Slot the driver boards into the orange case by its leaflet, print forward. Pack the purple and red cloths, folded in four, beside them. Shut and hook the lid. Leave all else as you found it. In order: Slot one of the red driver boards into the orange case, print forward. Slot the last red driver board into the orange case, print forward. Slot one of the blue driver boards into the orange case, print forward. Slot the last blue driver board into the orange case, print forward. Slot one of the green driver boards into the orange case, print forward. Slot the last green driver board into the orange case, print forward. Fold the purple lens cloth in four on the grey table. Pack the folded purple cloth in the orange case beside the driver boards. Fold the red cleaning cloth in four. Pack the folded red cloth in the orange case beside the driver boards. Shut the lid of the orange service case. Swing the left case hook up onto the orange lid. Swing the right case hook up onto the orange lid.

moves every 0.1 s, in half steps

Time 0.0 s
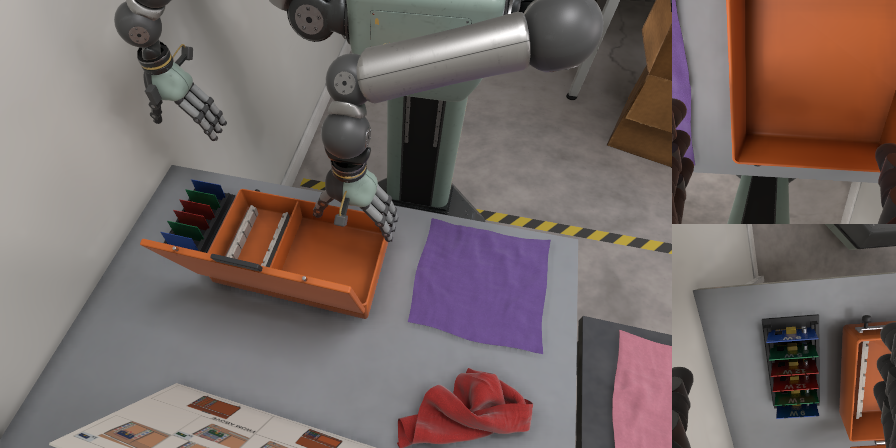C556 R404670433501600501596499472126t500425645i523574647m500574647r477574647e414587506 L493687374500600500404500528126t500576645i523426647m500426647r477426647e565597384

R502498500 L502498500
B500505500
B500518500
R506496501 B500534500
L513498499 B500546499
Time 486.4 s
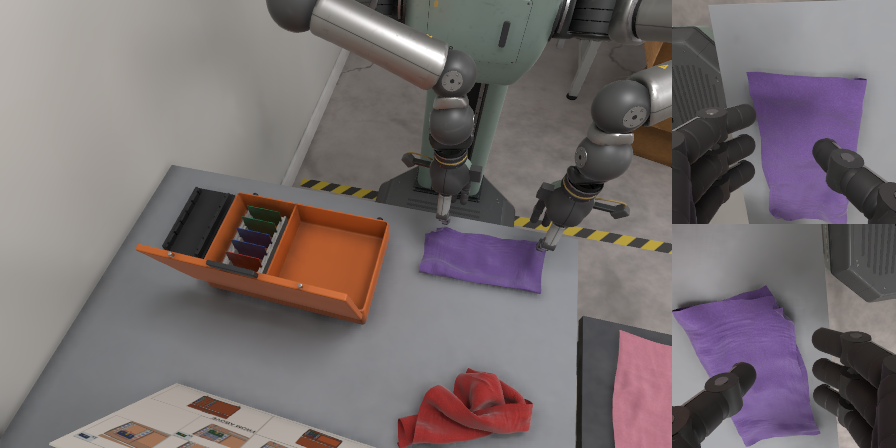C556 R542699389509600496539500592039t500471645i523528647m500528647r477528647e475604429 L586699368492600504461501408040t500530645i523472647m500472647r477472647e657609394

R507474487500512498500 L485474468500512502500
R504482491500508498500 L490484479500506502500
L494490490
R500496500 L498496500500502500500
hold
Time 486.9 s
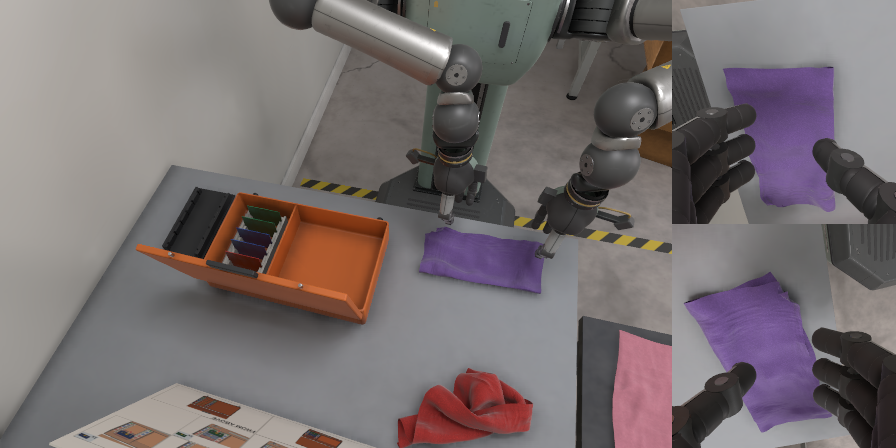C556 R543695386510599496545499589039t500471645i523528647m500528647r477528647e476603429 L584695363491599505455500411040t500530645i523472647m500472647r477472647e654607394

hold
R500498502498502500500t500499500i500501500m500501500r500501500 L498498501t500501500i500499500m500499500r500499500
R499498504500504500500t500495500i500504500m500504500r500504500 L496498499498504500500t500505500i500495500m500495500r500495500
R501500504500508500500i500505500m500505500r500505500 L492498498498508500500
R503500505500512500500 L489500495500512500500
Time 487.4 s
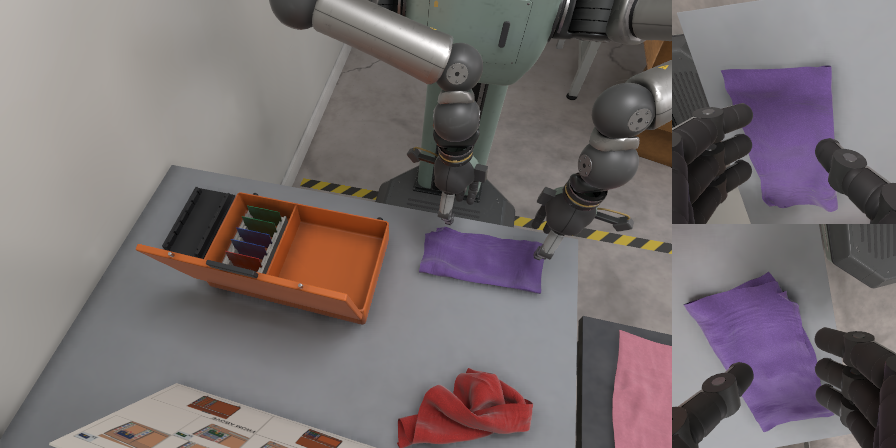C556 R543695386509599495548500588045t500468645i523531647m500531647r477531647e476603429 L583695362491599504453500412047t500533645i523469647m500469647r477469647e653607393

R504500507502516500500e507498497 L485500494500518498500
R506502508502520500500t500498500 L483500492500522498500
R508502508502524500500 L479502491499524498500
R510502509502528500500 L479504491499526498500
R512502509502528500500 L478504491500528498500
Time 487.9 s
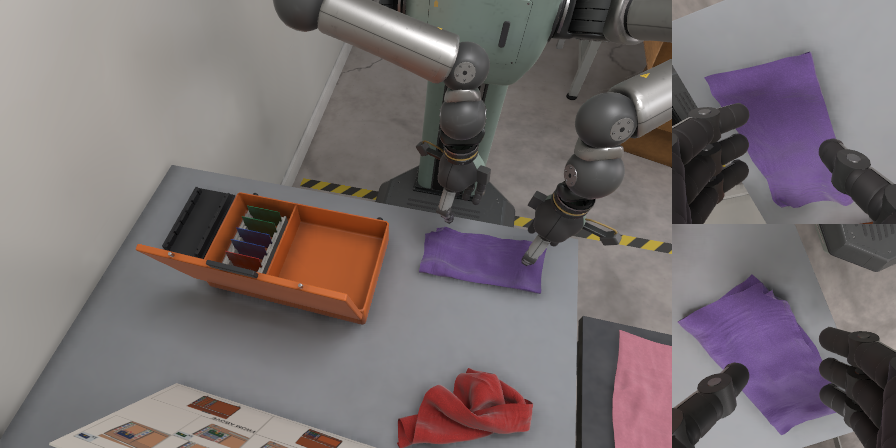C556 R545695387508600495564499577049t500466645i523533647m500533647r477533647e478604428 L579696360494600506436501423050t500534645i523467647m500467647r477467647e646606391

R512504509502528499500 L478506491500528500500
R511504507500528498500 L479506493498528500500
R513506507502528500500 L478506497499528498500
R513506507502526500500 L478506499499528498500
R513506505502528500500 L480508499500530498500
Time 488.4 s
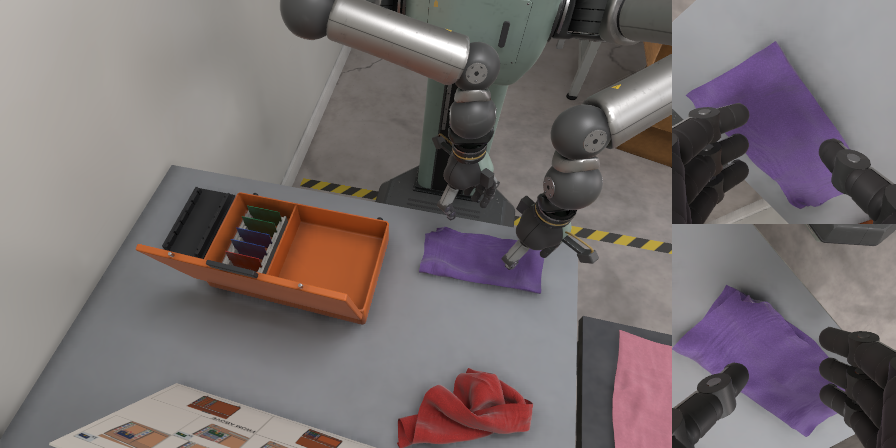C556 R549697389506600495582498557050t500465645i523533647m500533647r477533647e481606426 L573698357497600507418502443050t500534645i523467647m500467647r477467647e636605389

R513504505502528500500 L482508500500528498500
R515506506502528500500 L481510504498528500500
R515506506502528499500e516506493 L480510508498528500500e471494500
R516506504502528499500 L479508510498528500500
R516506504500528500500 L479508510496528499500
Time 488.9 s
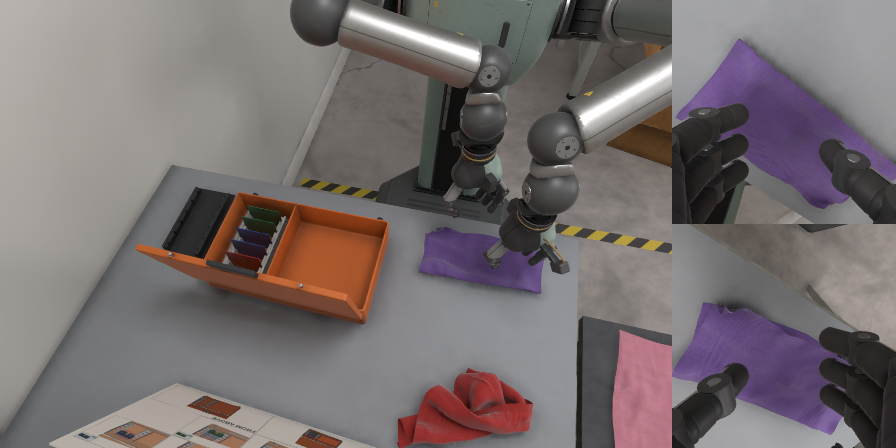C556 R553699389505600495594497533050t500465645i523533647m500533647r477533647e485608424 L568701358500600507406502467050t500534645i523467647m500467647r477467647e629604388

R518506504500526500500 L479512510496528499500
R520508503502526500500 L477514509498528500500
R520508503502528500500e524500493 L477514509498528501500
R520510503502528499500e525490498 L480516508498528501500
R520510503502528499500e526498496 L482518508496528499500
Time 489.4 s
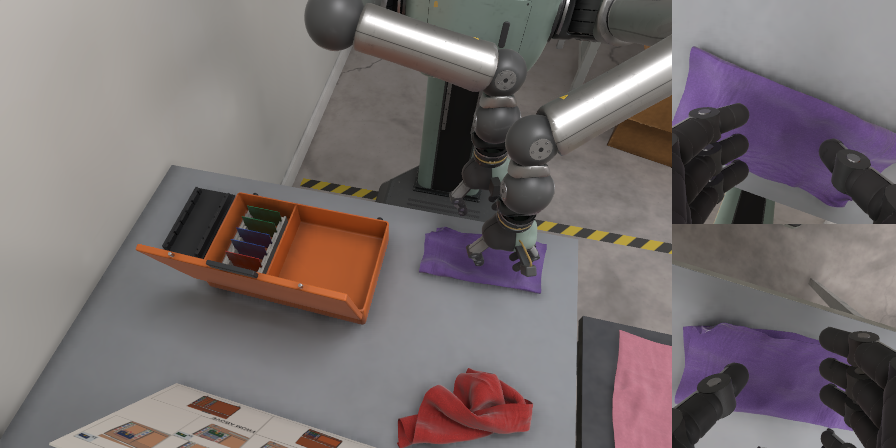C556 R558702390503600495600497508050t500465645i523533647m500533647r477533647e491608422 L562705359502600504400502493050t500534645i523467647m500467647r477467647e623604388

R518514502502528500500 L481522510496528499500
R518516500502526500500 L482526508498528500500
R517516498502524500500 L486528505498526500500
R513516499500522500500 L490532506498522501500
R508518500500518498500 L495534505496516501500
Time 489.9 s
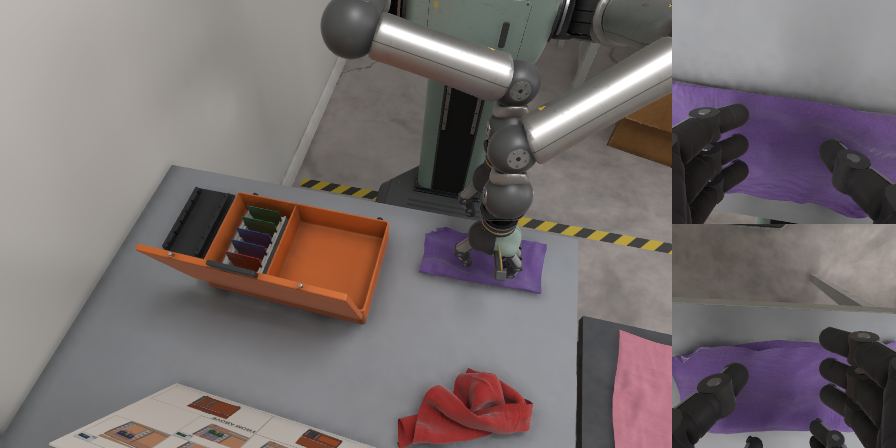C556 R563706389502600496599498484050t500465645i523533647m500533647r477533647e497612419 L558713360503600501402503518050t500534645i523467647m500467647r477467647e617607387

R508518500502514499500 L497534505498510501500
R504514501502510499500 L499526506498506500500
R501510502502506500500 L499516504498504500500
R500504502500502500500 Le499514494
hold
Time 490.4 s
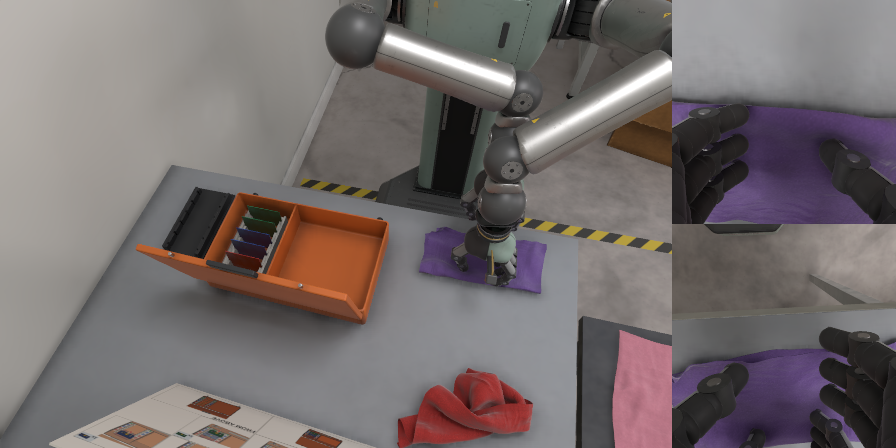C556 R564710389502600498597498476050t500465645i523533647m500533647r477533647e498615418 L558719361503600499403503524050t500534645i523467647m500467647r477467647e617610385

hold
R500498502
hold
L500502502
L500506502
L500506502
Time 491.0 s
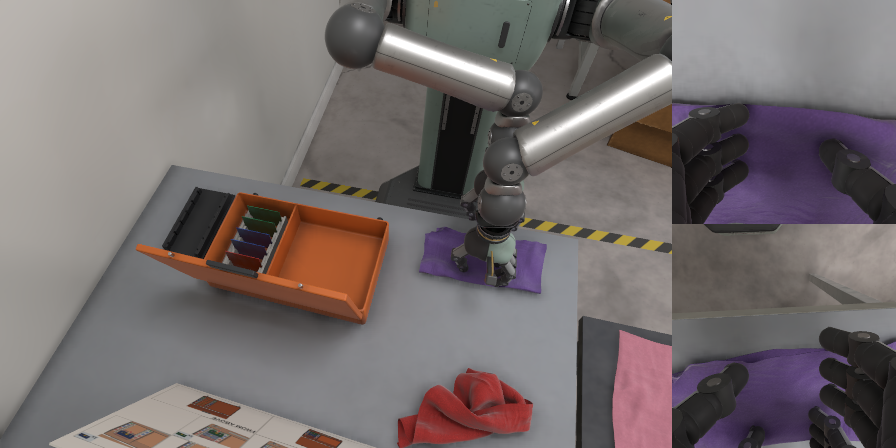C556 R564710389502600498597497476050t500465645i523533647m500533647r477533647e498615418 L558720361503600499403503524050t500534645i523467647m500467647r477467647e617611385

hold
L500498502
hold
L500498502
L500500502
L500502502
L500502502
hold
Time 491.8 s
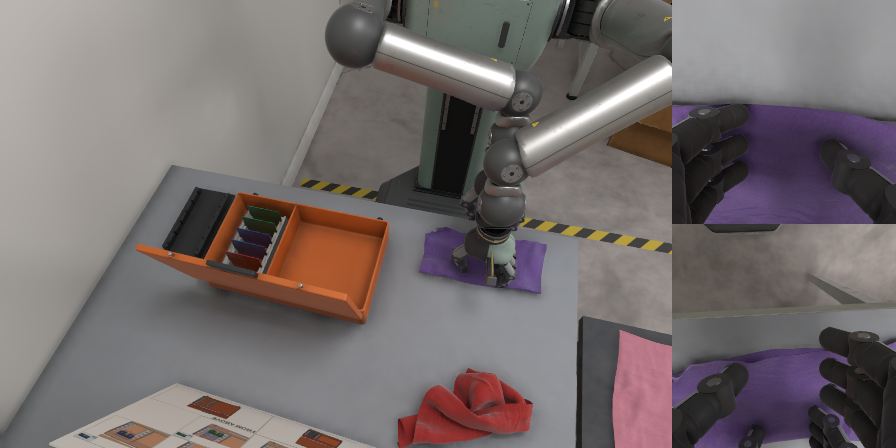C556 R564710389502600498597497476050t500465645i523533647m500533647r477533647e498615418 L558721361503600499403503524050t500534645i523467647m500467647r477467647e617612385

hold
L498502500500500500500t500501499
L499502498
L497500493
L497500493
L497500493
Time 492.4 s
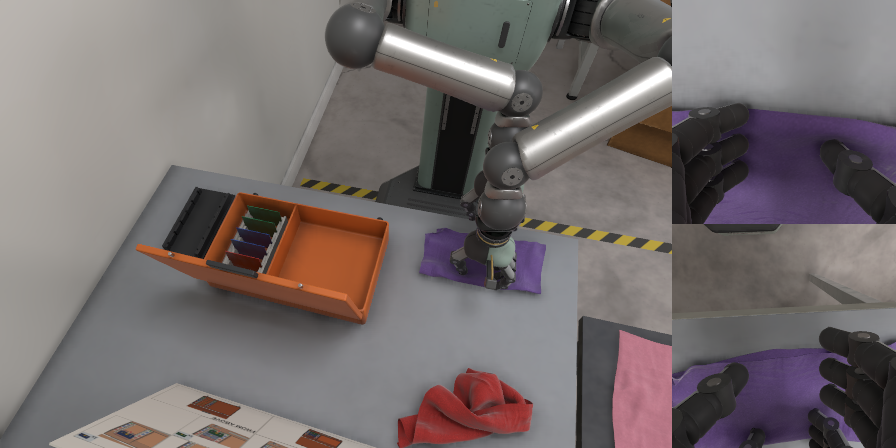C556 R564710389502600498597497476050t500465645i523533647m500533647r477533647e498615418 L557721359502600499403502524050t500535644i523467647m500467647r477467647e616612384

L497500493
L497500493t500500501
L497500495
L497500497
L499500498
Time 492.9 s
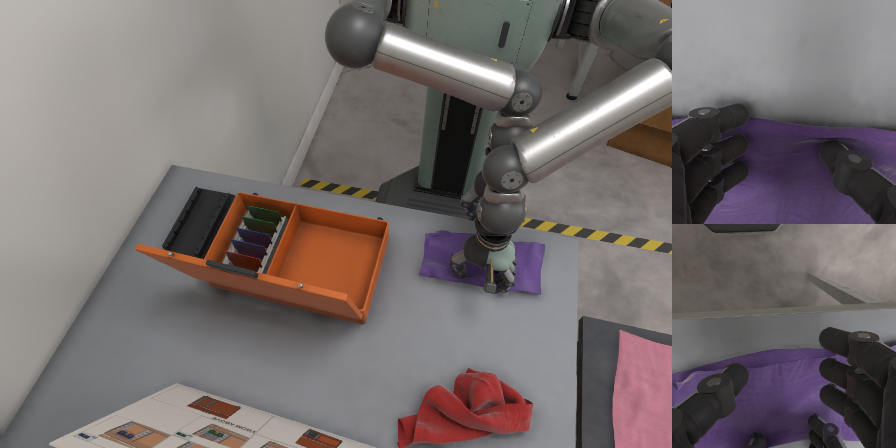C556 R564710389502600498597497476050t500465645i523533647m500533647r477533647e498615418 L557721357502600499403502524050t500534645i523467647m500467647r477467647e615612384

hold
hold
hold
L500500502500500502500t500501500
L500502500501500504500
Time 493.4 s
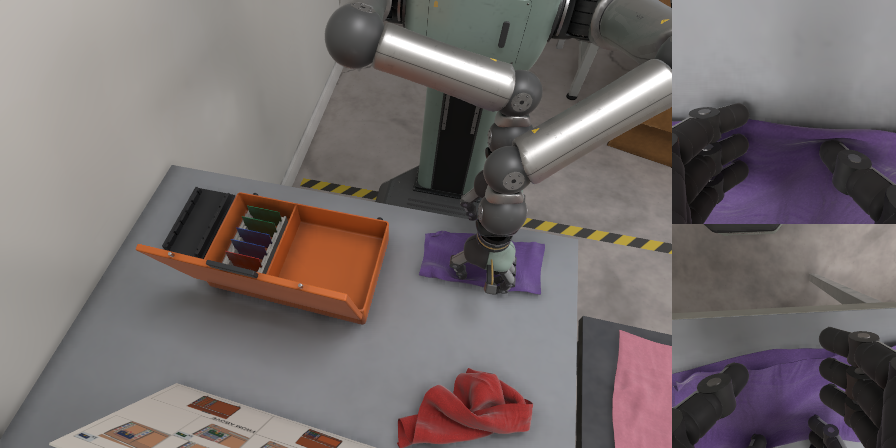C556 R564710389502600498597497476050t500465645i523533647m500533647r477533647e498615418 L557721357501600499403501524050t500535645i523467647m500467647r477467647e616613384

L499500498
L499500496
L497500495
L497500495t500499500
hold
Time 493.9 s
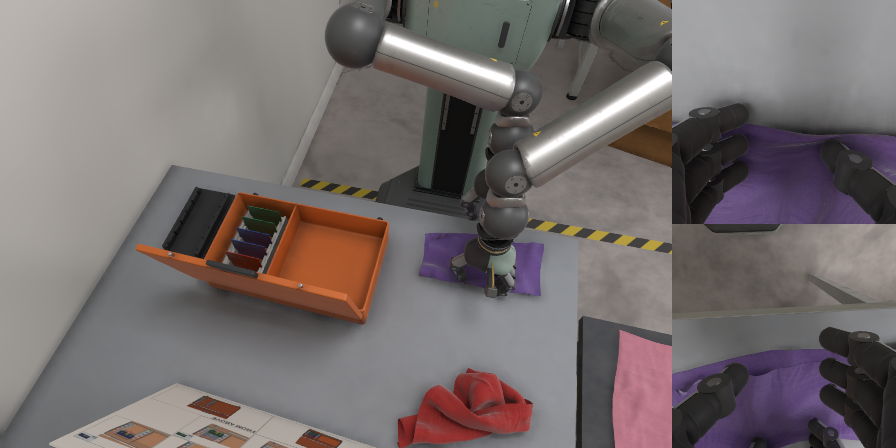C556 R564710389502600498597497476050t500465645i523533647m500533647r477533647e498615418 L556721356501600500403501524050t500535645i523467647m500467646r477467647e616613384

L499500498
Lr500499500
hold
L500500502m500499500
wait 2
Lm500499501
Le503512495
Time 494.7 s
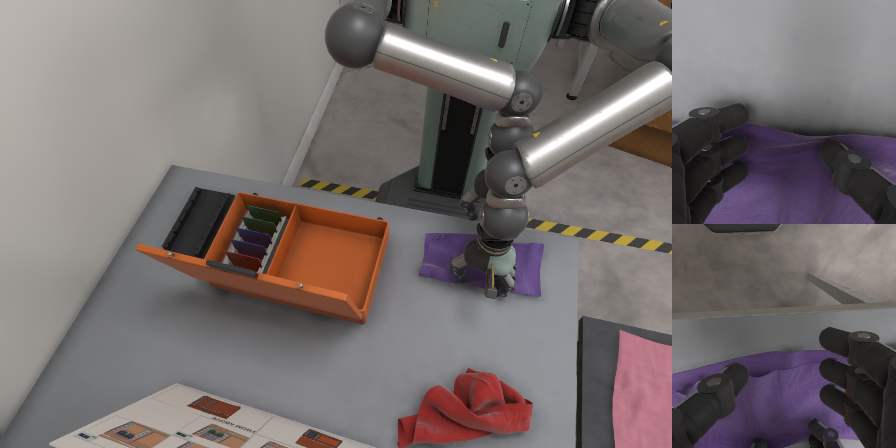C556 R564710389502600498597497476050t500465645i523533647m500533647r477533647e498615418 L556721355501600500403501524050t500535645i523467647m500467647r477467646e616613384

Le509526490
Le511528490
R498502500
R497504495 Lm500499500
R496508491500498500500
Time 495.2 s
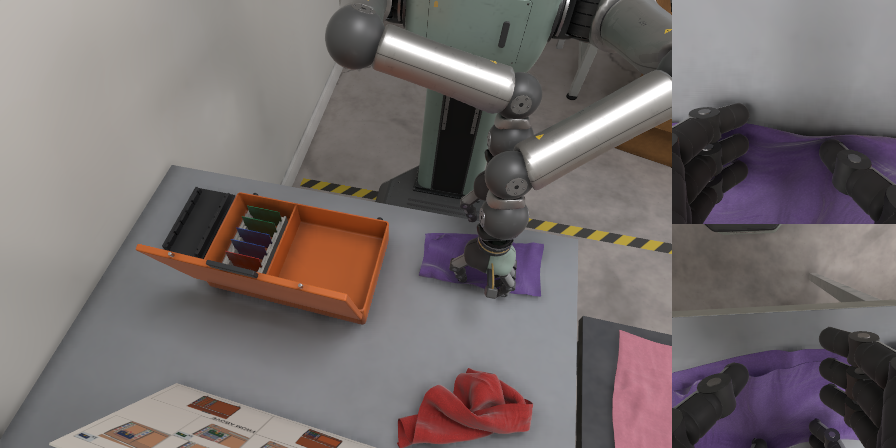C556 R564711388502600498597497476050t500465645i523533647m500533647r477533647e498616418 L556721355501600500403501524050t500535645i523467647m500467647r477467647e618617383

R494514488502496500500
R494518488502496500500
R496518489500496498500 L500500502499500498500
R498516491500496498500 Lm500498500
R496518493
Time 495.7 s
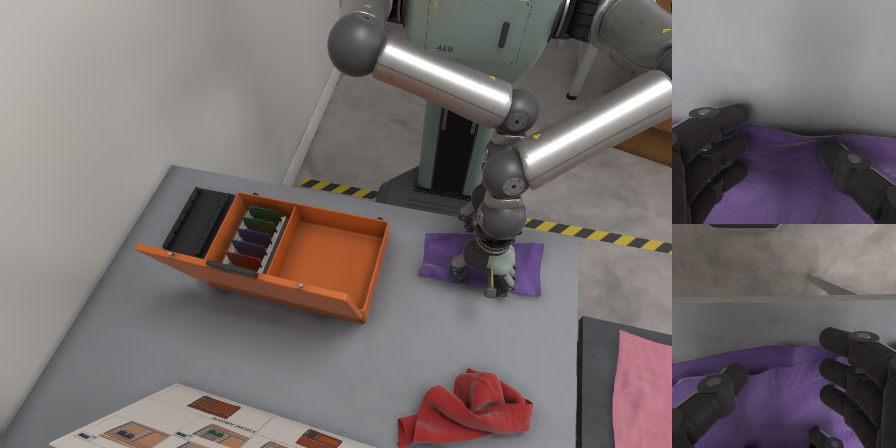C556 R563715384503600499598497480050t500465645i523533647m500533647r477533647e499619417 L556721355502600499403502524051t500534645i523467647m500466647r477467647e617617383

R497520495 Lm500499500e499512496
R499520496 Lt500501500m500501500
R500516498 Le497516495
R500510502 Le497518495
R498504501 Le497516495
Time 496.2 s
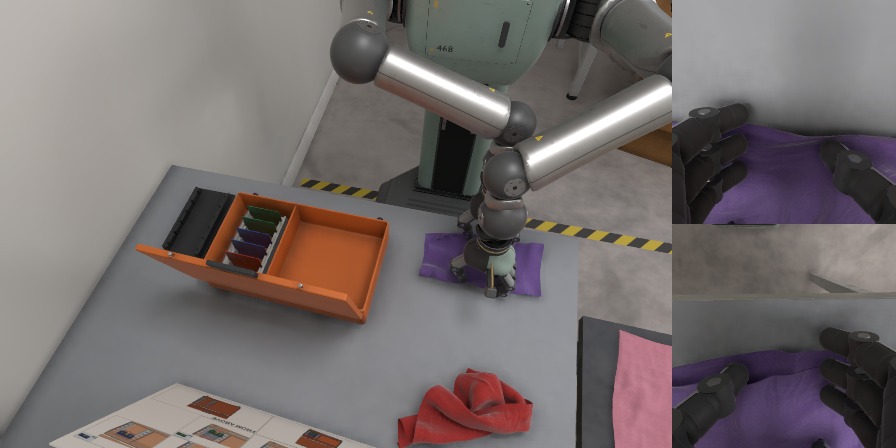C556 R563720383503600499598497480050t500465645i523533647m500533647r477533647e499622416 L556721355501600499403502524051t500535645i523467647m500467647r477467647e618619382

L500498502500500498500
hold
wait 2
R500500502 L500502502
R500502502 L500504502
L500504502
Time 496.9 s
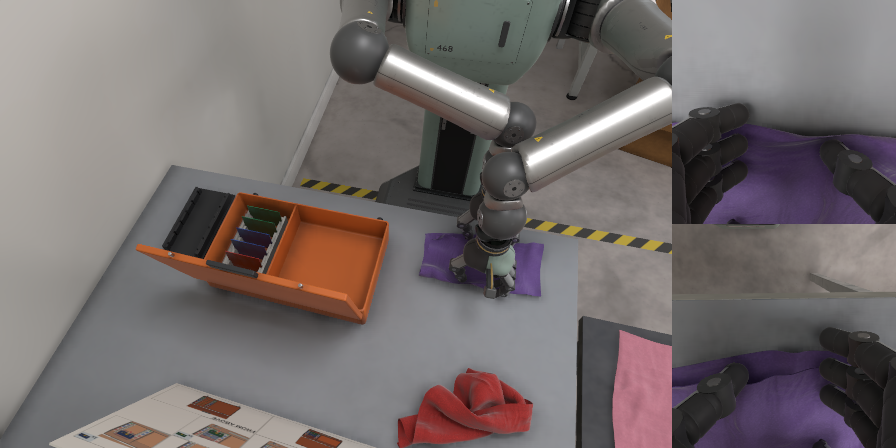C556 R563720383503600499598497480050t500465645i523533647m500533647r477533647e499622415 L556721355502600500403502524051t500535645i523467647m500467647r477467647e618620382

R500502502
Lt500500501
Rt500500499
Rt500502500i500498500m500498500r500498500 Lt500499501i500502500m500502500r500502500
Rt500504500 L500504502t500497500
Rt500508498i500496499m500496499r500496499 Lt500492498i500505499m500505499r500504499
Rt500513498i500494499m500494499r500494499 Lt500487497i500507499m500507499r500507499
Rt500501500i500498500m500499500r500498500 Lt500487497
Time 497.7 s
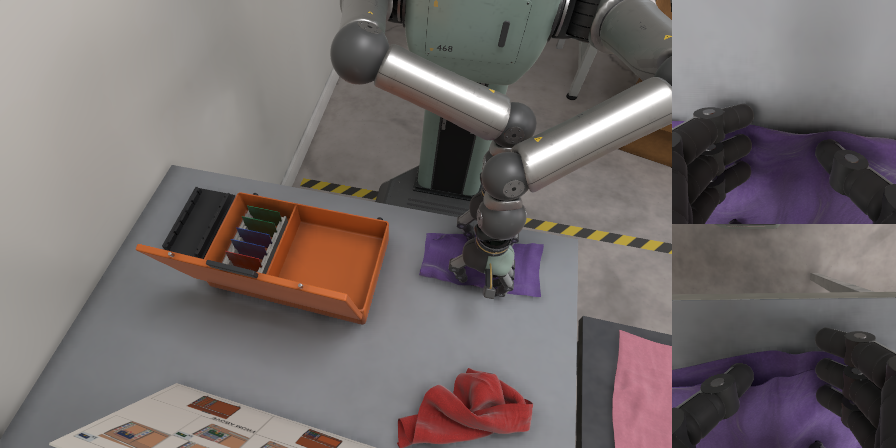C556 R563720383503600499598497480041t500471644i523529646m500529646r477529646e499622415 L556721355502600500403502524042t500530644i523472646m500470646r477470646e618620382

Rt500500501m500500501 Lt500489498i500506499m500506499r500506499
Rt500496502 Lt500495500m500505500r500504500
Rt500496501 Lt500499501i500503500
Rt500499501i500498500m500498500r500498500 Lt500501501
Rt500502500r500499500 Lt500503501i500499501m500501501
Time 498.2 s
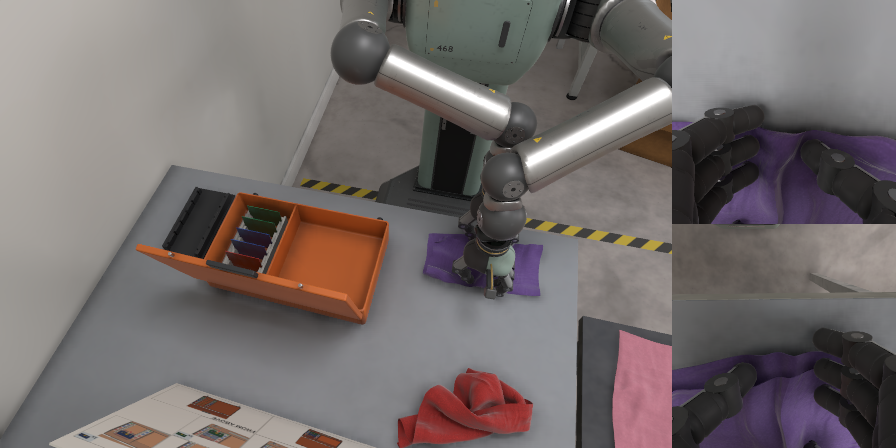C556 R563720383503600499598497480039t500472645i523528647m500529647r477528647e499622415 L557721355503600499403503524029t500521643i523478646m500475646r477475646e617620382

Rt500506499i500497499m500497499r500497499 Lt500505502i500497501m500499501r500499501
Rt500499500i500499500m500499500r500499500 Lt500507502i500496501m500498501r500498501
Lt500507502r500497501
Rt500497501 Lt500508501
Rt500497501 Lt500508502m500498501
